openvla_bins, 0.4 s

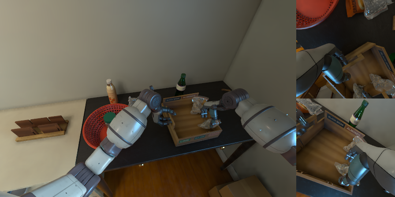R 370 134 841, 0 86 51, -16 -50 85, 72, tips 21 12 153, 30 104 154, 6 104 154. L 140 113 831, 86 20 48, 46 -70 -54, 36, tips 21 -30 153, 30 -86 155, 6 -86 155. Base. Head 12 44. Camera 1528, 0 -72 -69

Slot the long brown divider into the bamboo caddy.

128 151 151 128 128 128 155 128 128 128 128 128 128 128 128 128 129 129 128 128 128 128 76 128 128 128 128 128 128 128 128 128 128 128 128 128 128
